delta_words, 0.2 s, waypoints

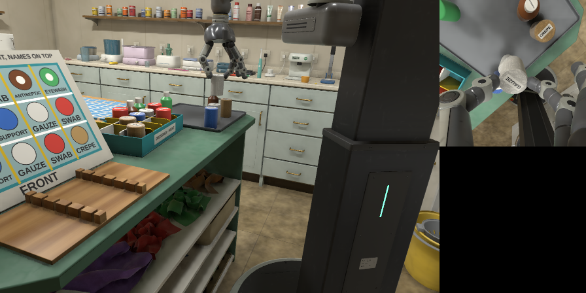R -2 116 1188, 0 100 0, 94 0 33, 41, tips 0 -32 175, 30 98 175, 0 32 177, -30 98 175. Base. Camera 1109, 2 33 95, 100 -5 0

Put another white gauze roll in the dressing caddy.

R left 29 up 9 near 40 ccw 2 close 15t500524492i500497502m500464486r500497502 B500500500
